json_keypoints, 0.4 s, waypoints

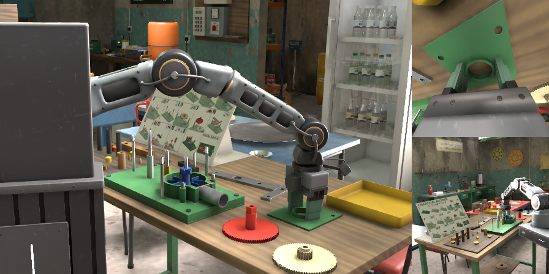R -34 -597 18, 0 1 -100, -97 -26 -1, 55. Base. Camera -1087 -108 474, 95 -22 -24, -22 -97 1
{"arm": {"points": [-34.4, -597.5, 138.0, 2.4, -587.0, 18.2, -70.4, -606.3, 17.8]}, "base": [0.0, 0.0, 0.000]}

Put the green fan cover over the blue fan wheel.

{"arm": {"points": [-33.6, -597.1, 142.9, -2.8, -588.4, 23.0, -63.8, -604.4, 22.7]}}
